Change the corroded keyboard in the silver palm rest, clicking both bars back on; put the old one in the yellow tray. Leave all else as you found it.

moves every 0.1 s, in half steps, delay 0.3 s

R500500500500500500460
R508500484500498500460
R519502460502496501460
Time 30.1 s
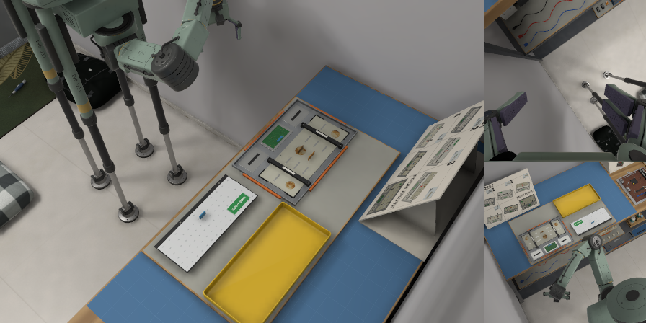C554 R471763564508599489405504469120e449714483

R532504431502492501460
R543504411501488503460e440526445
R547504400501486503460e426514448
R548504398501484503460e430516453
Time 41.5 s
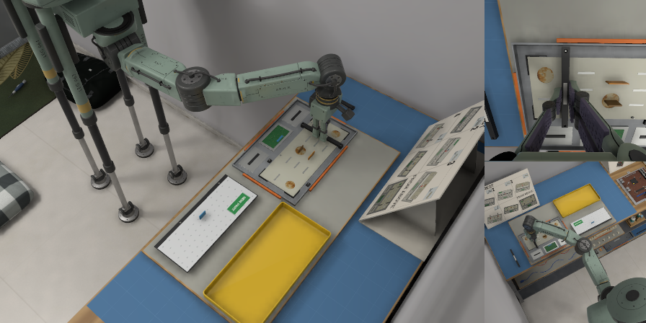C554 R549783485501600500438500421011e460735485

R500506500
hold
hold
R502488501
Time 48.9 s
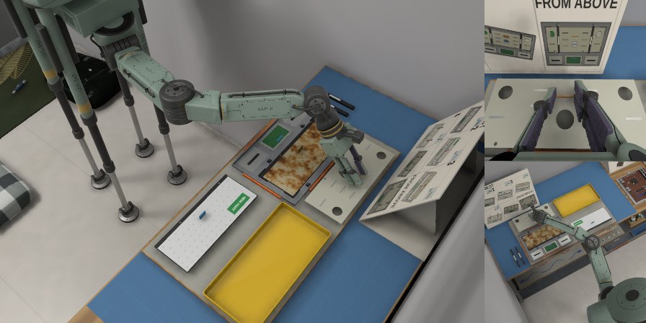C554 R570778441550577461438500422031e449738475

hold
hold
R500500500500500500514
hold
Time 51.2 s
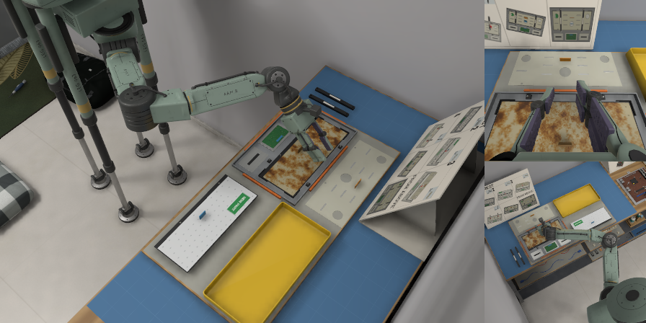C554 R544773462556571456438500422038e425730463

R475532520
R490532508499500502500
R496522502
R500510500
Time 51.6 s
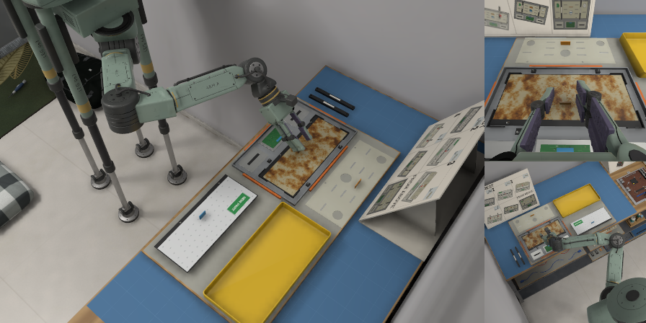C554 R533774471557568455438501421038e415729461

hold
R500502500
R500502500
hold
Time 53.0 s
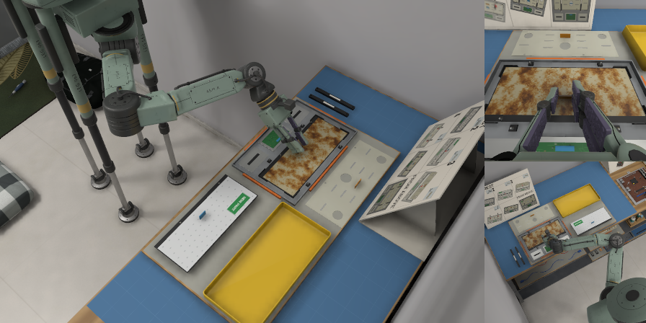C554 R531780472557569455438500421024e415731460

hold
hold
R500486500
R498470496
R492452476
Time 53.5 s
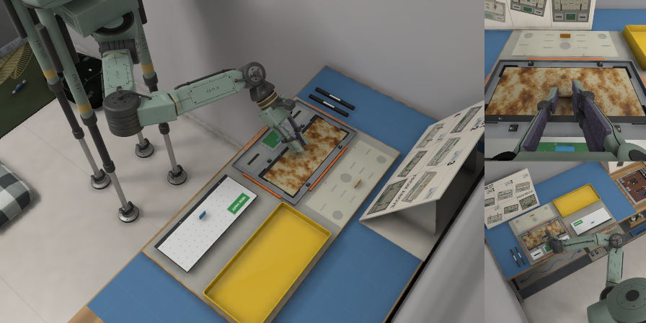C554 R531780472557569455438500421023e415731460

R483446449e462474500
R473458419e447486494
R467480403e439500492
R465494395
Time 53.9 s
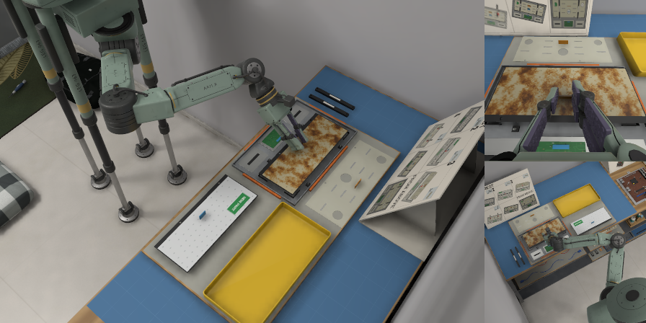C554 R530773469557569455438500422023e414729460

R464498392
R464498392
R463500391498502499500
R465500395e462514497
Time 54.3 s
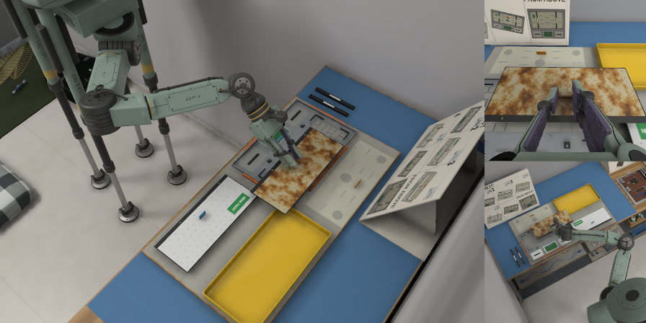C554 R524769449557569455438500421023e402728459

R465500395e468510498
R463498394e472512499
R463500394e479516499
R463500394e488520497
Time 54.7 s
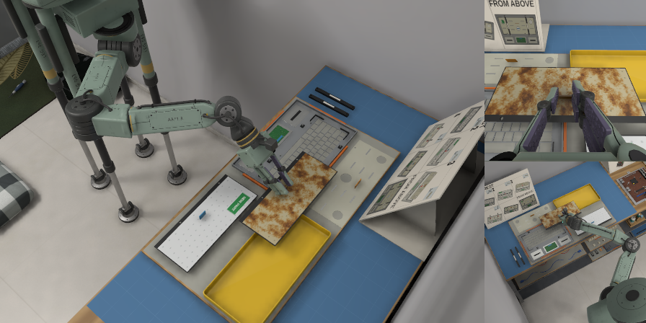C554 R516769426557569455438500422023e392732458

R463498394e495518497
R466498398e502518497
R466502400e510522495
R475512425e509518496
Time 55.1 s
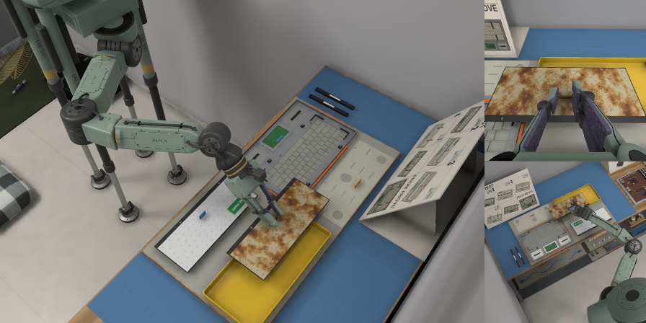C554 R509769404557569455438500422023e388735457

R483520452
R492514479
hold
hold
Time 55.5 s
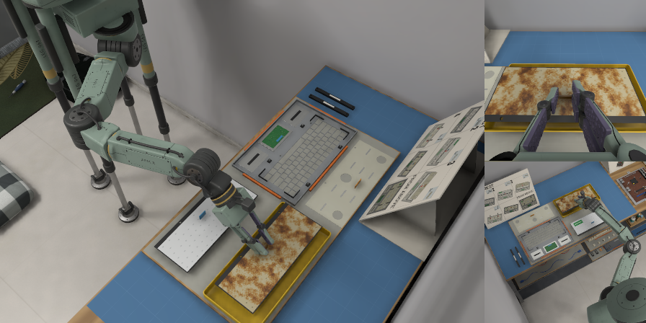C554 R503771385557569455438500422023e389739456

hold
R501518498
R501534498501498498500
R501540498
R500526500
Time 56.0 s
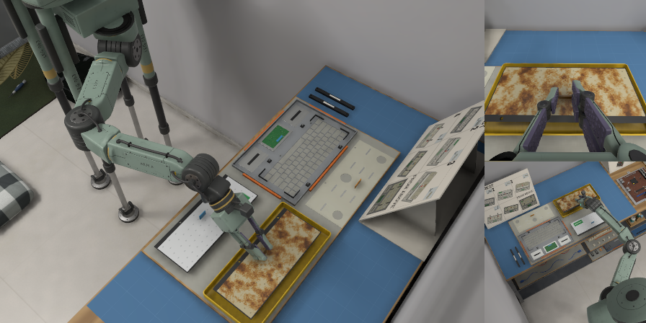C554 R502772384557569454437499422023e389740456

R502512501
R500504500
R500502500
hold
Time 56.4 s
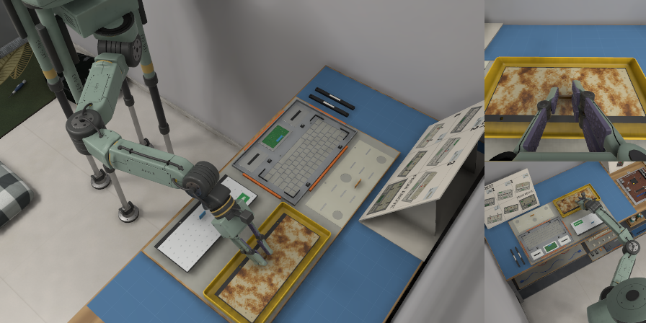C554 R502779383558568455438500421023e389745456

R500502500502500501515
hold
R500500500
hold
hold
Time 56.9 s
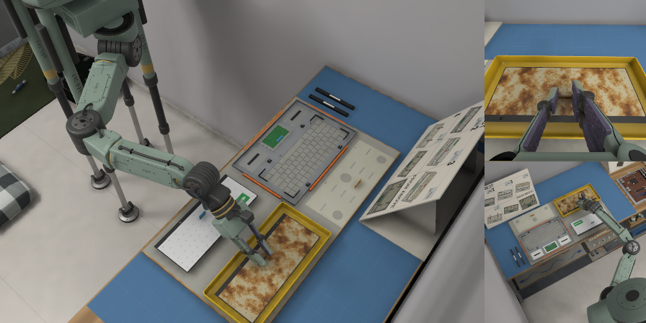C554 R502779384557569455438500421024e389745456

hold
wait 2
R500486500
R499472502
R488458511e483474504
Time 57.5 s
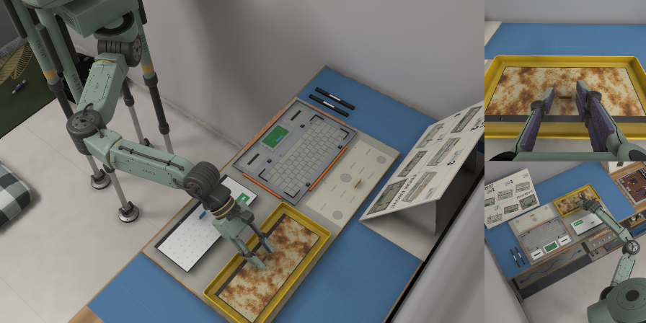C554 R502779384557569455438500421038e389745456

R472456522e462470507
R447464542e430470513
R428480561
R417490571
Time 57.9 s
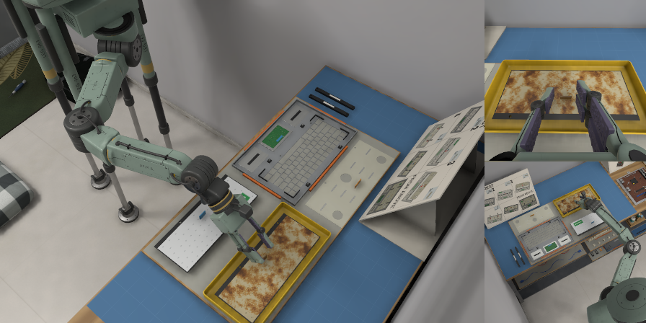C554 R501773385557569455438500421038e388742456

R414496571e397490532
R413502573502500501500
R414502571
R418504569
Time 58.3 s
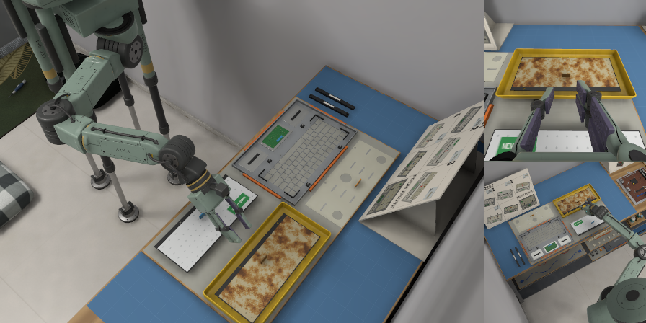C554 R488768395557568454438499422038e371738460

R426506564e422500545
R450514544503500499500
R473518523
R491516506
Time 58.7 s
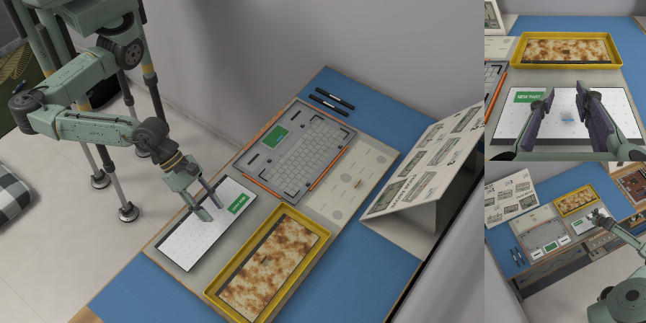C554 R468769412557569454438499422038e351737468

R499508502
hold
hold
R494512494501500503500
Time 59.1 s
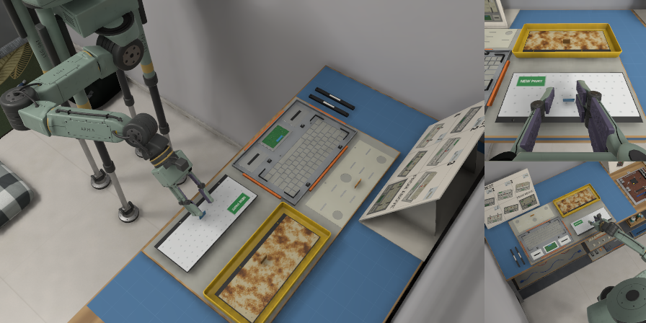C554 R463771416557569455437500422038e343738473

R490524489
R494526491
R498522496
R500512500
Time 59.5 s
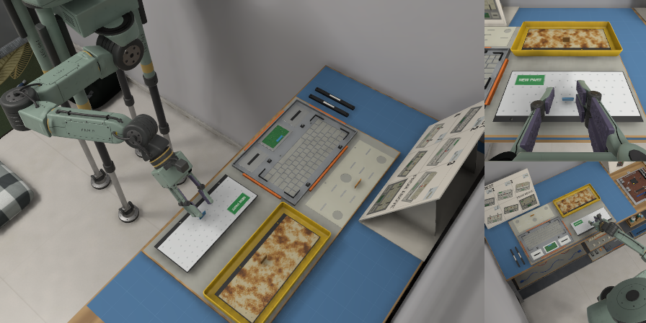C554 R462773416556570455438500422038e343739473

hold
hold
R500500500500500500462
hold
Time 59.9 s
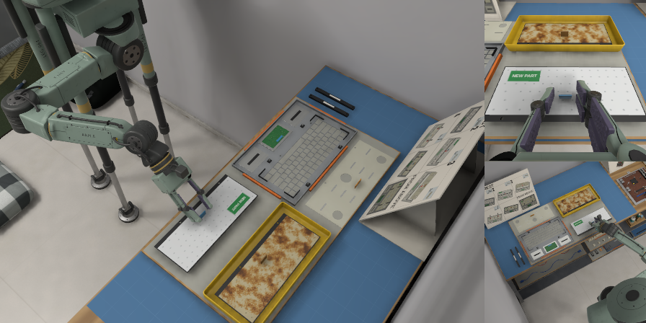C554 R462777415556570455438500422038e343741473

hold
hold
hold
hold
hold
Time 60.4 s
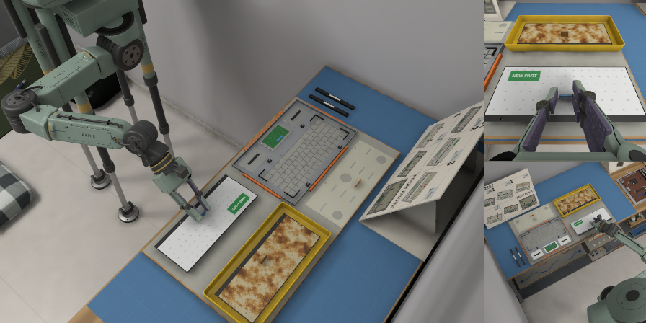C554 R462777415556570455438500422024e343741473

hold
hold
hold
R502484501
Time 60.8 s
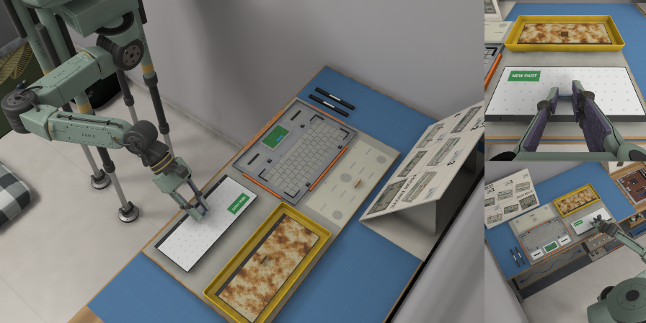C554 R462777415556570455438500422023e343741473

R507472504
R530468524e524472489
R556476545e536472480
R580484565e553470472
R585494571e563476469
R589498573e574480466
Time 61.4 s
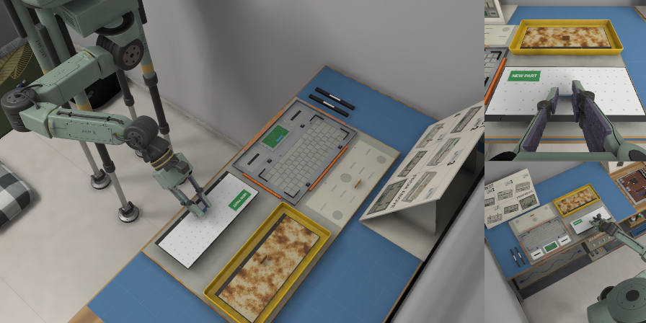C554 R464773417556570455437500422023e344738472

R587500572e577482468
R589500573
R590500574
R587498572
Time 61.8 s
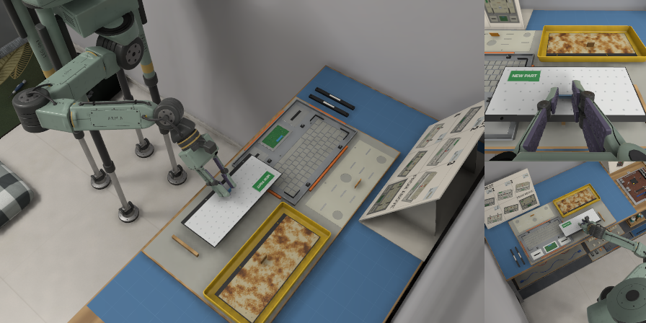C554 R481771431556570455437500422023e357733466

R589498573
R590498574e606482489
R589500573e611482497
R589500573e612488503
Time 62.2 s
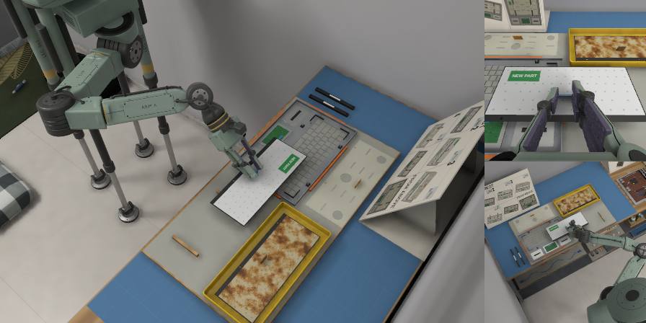C554 R498771444556570455437500422023e376730460

R585502571e604494507
R576514563e595502511
R559524549e575510510
R534528529e540512504
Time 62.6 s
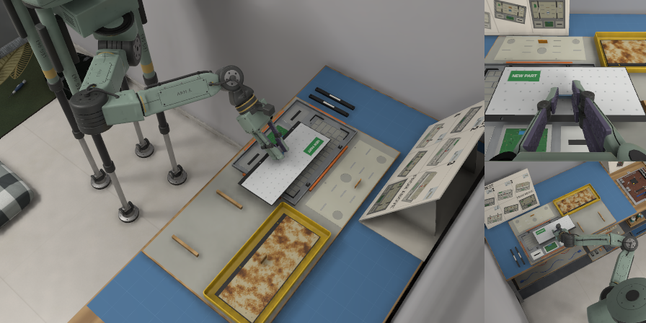C554 R518771461556570455437500422023e399727459

R512522510
R500514500
hold
hold
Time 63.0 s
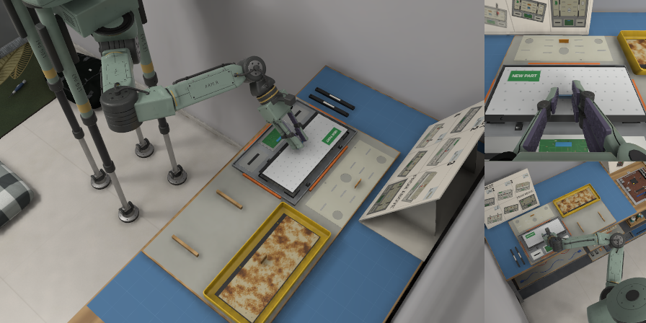C554 R531775472556570455437500422023e415728461

R499500502
hold
hold
hold
R500500500
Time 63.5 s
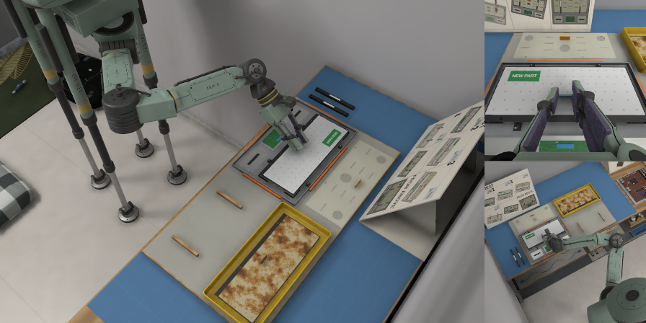C554 R531777472556570455438500422023e415729461

R500504500
R500508500
R500510500
R500510500
R500510500
hold
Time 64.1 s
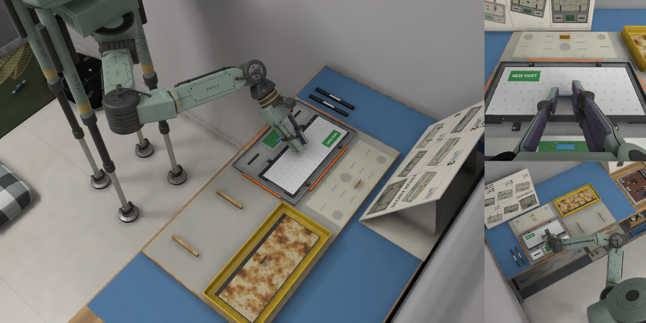C554 R531778472556570455438500422023e416729460

R500502500
hold
hold
R500502500500500500515
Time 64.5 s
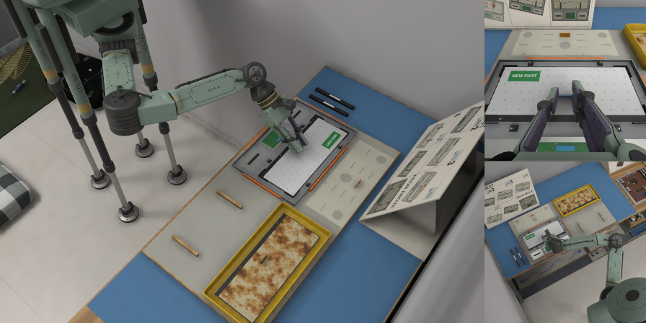C554 R531780472556570455438500422023e416730460

hold
hold
hold
hold
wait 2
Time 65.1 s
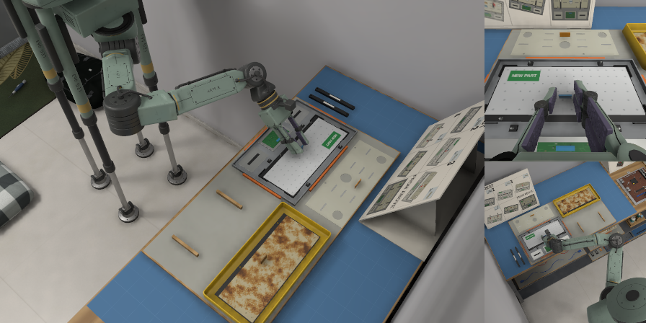C554 R531780472556570455438500422034e416731460

hold
R500488500500500500507
R501474498
R512464489
R529466476502500501500
R556478457502500504500
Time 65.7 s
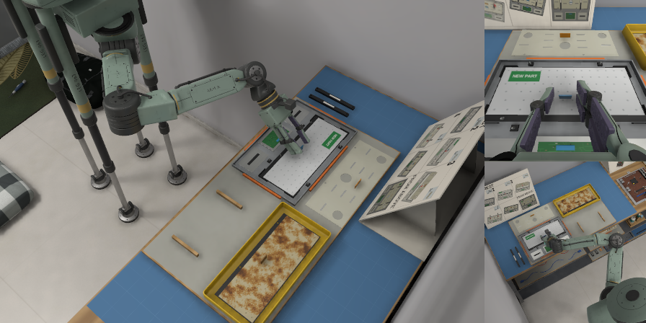C554 R531779472556570455438500422042e416730460

R574490443504500505500
R585498433504500505500e564510519
R583500432504500505500e566512523
R583498432504500505500e574516528
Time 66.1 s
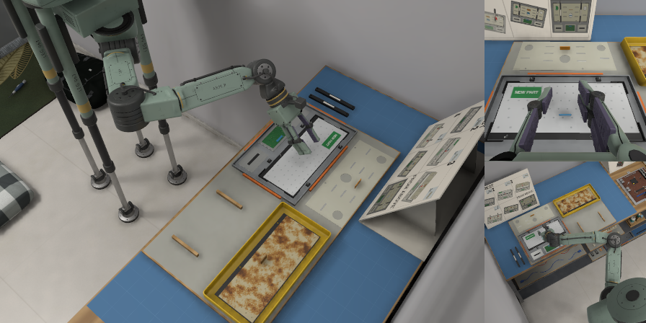C554 R539773465555571456438500422045e419728462

R583500432504500505500e576520534
R581506436502500504500e580520542
R571510444502500501500
R547518464500500500500
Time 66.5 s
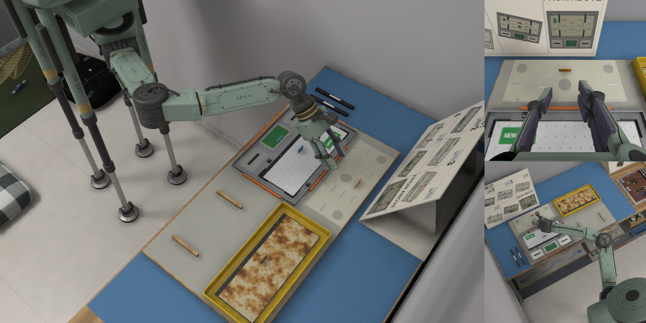C554 R557773451551575459438500422045e434731467

R525522480
R507516493
hold
hold
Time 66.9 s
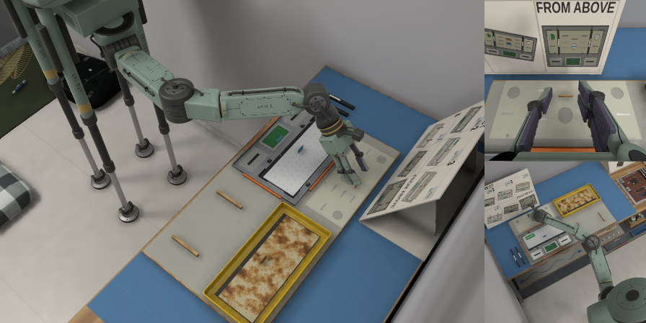C554 R569775442550577461438500422045e449736475

hold
R500510500
R500520500
R500522500
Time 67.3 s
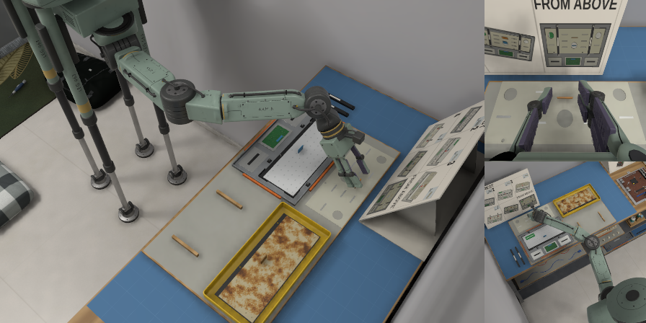C554 R570777441550577460438500422045e449737475

R502514501
R501508503
hold
hold
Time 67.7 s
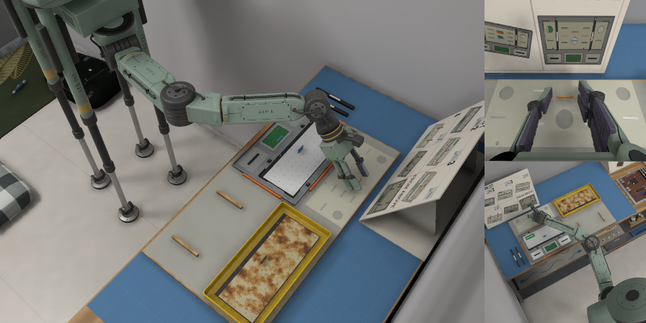C554 R570780441550577460438500422045e449739475

hold
R500500500500500500460
R500500500500500500460
R500500500500500500460
R500500500500500500461
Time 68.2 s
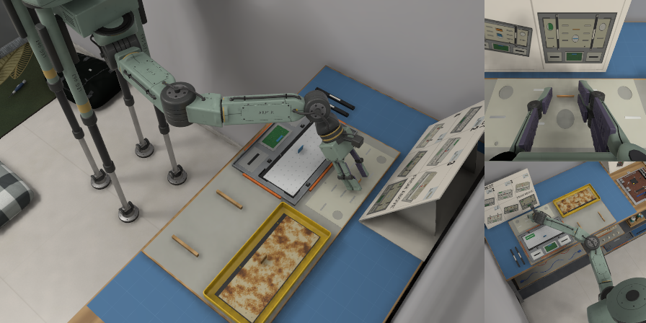C554 R570781441550577460438500422045e449739475

hold
hold
hold
hold
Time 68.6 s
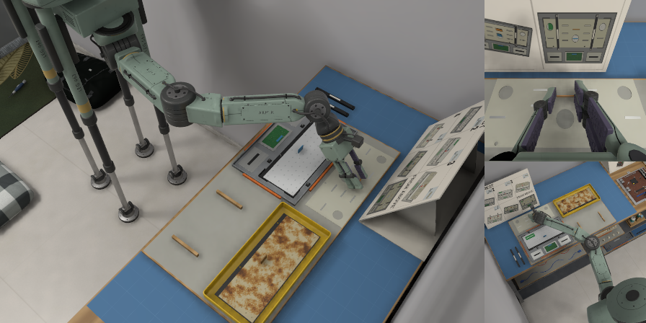C554 R570781441550576460438500422031e449739475

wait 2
R500484500
R495470504
R473456521
R448454540e447460471
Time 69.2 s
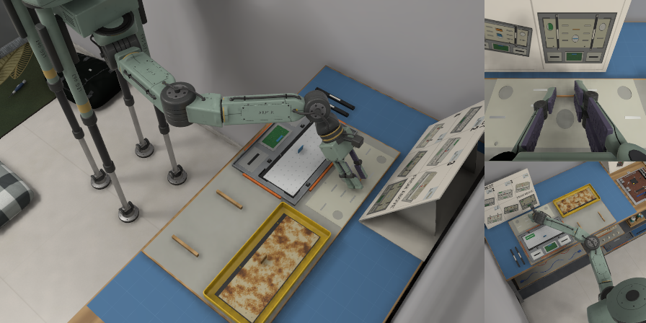C554 R570781441550577460438500422031e449739475

R427466555e427460463
R415484567e424468463
R406498573e420474466
R407502571e427480473
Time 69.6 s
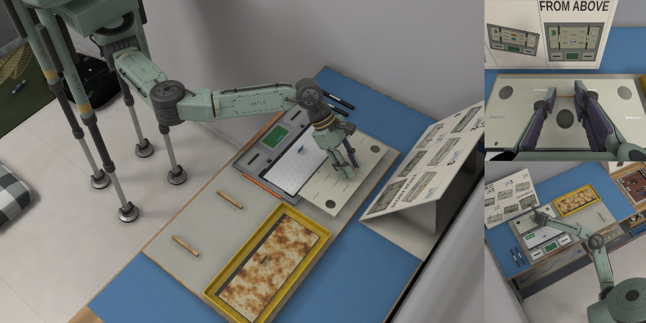C554 R563772447551576459438500422031e443734471

R422516559e444490481
R444528543e461496487
R471530524e481504493
R489522510
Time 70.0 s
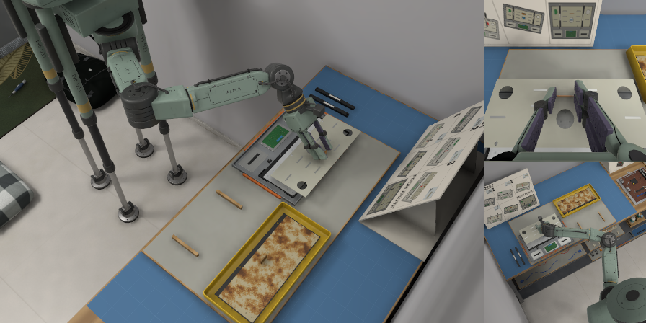C554 R544771461551576459438500422031e427729464

R499514502
R500506500
hold
hold
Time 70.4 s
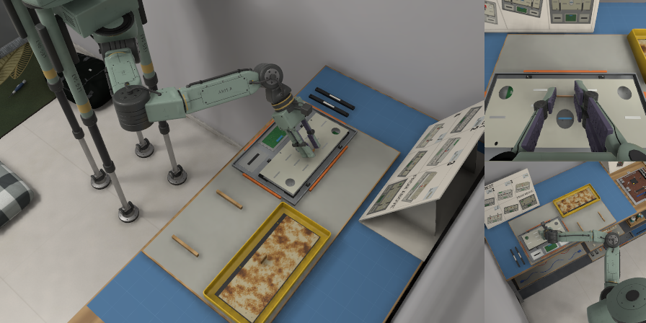C554 R539777466550576460438500422031e422729462

hold
R500502500
R500504500
R500508500
R500510500
R500510500
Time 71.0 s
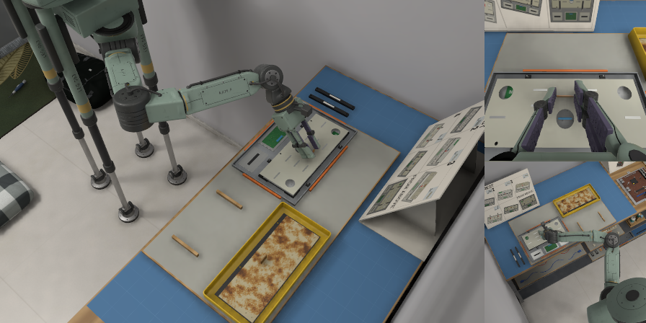C554 R539777466550576460438500422031e422729462

R500506500
hold
hold
R500502500500500500515
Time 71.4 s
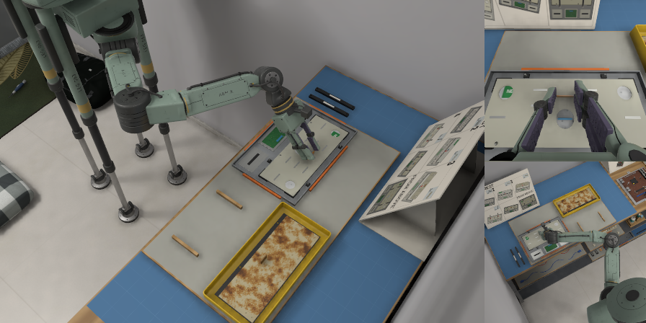C554 R539779466550576460438500422031e422730462

hold
hold
hold
hold
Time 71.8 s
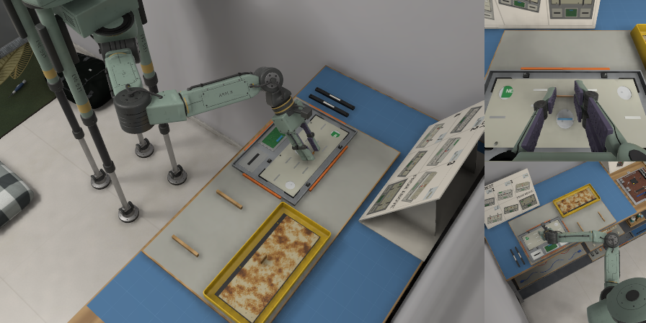C554 R539780466550576460438500422033e422731462

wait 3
R500488500500500500479
R501476503502500501500
R506466516502500504500
R513466535505500508500
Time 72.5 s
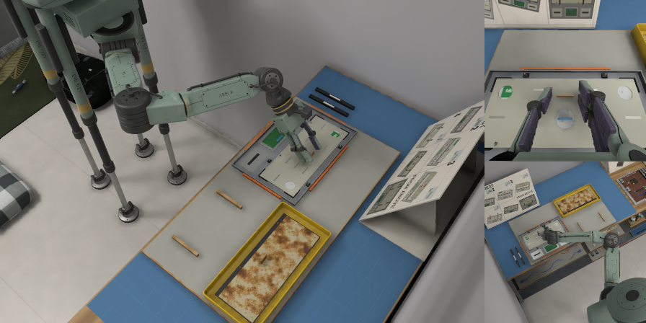C554 R539780466550576460438500422046e422731462

R526478564512500515500
R534490588518500523500e580486539
R540498601522500528500e595488551
R538500600523500531500e596494558
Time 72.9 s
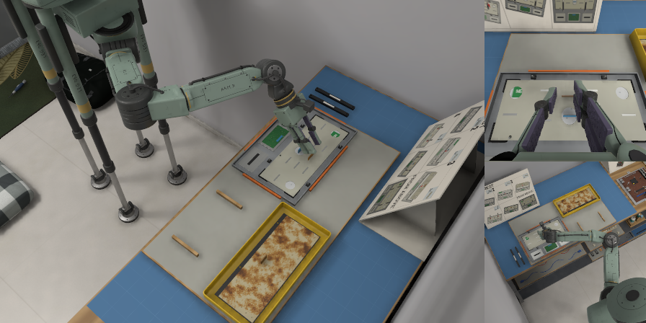C554 R540774469548579461438500422026e425728464

R536502599525500532500e597504567
R537502602526500533500e598508577
R538504600526500531500e594512583
R538508600524500529500e591520591
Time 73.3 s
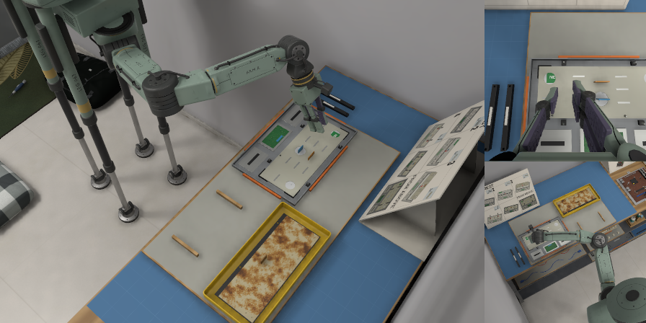C554 R548773488532591474438500422025e443726473

R531528586520500525500e576528582
R524546567516500520500e557530567
R514548537509500513500
R508534514504500505500
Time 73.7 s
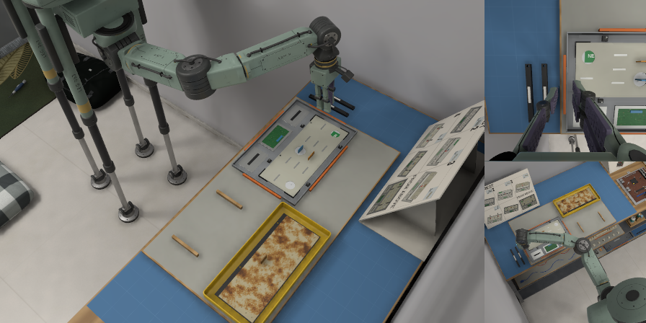C554 R555774509510599492438500422025e463729491

R501518503
hold
hold
hold
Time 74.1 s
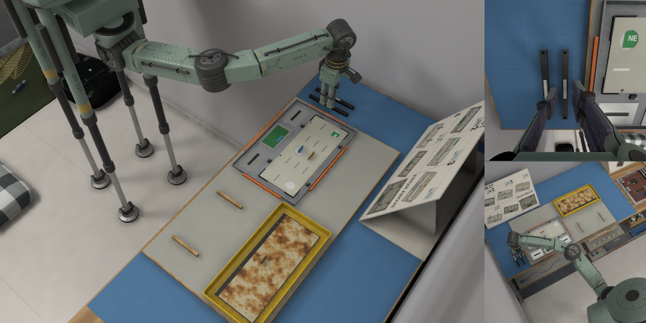C554 R559782519500600499438499422025e472734501

R500508500
R500518500
R500520500
R500514500
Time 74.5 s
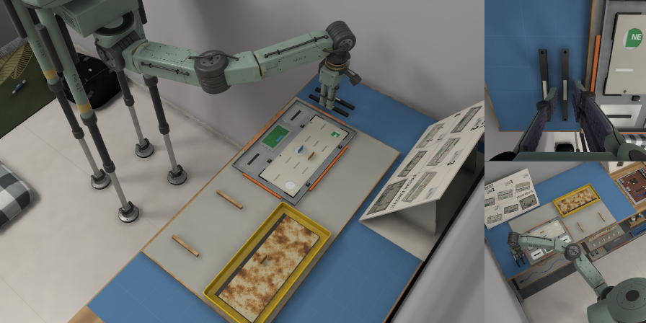C554 R559783519500600500438500422025e471734500

R500506500
hold
hold
hold
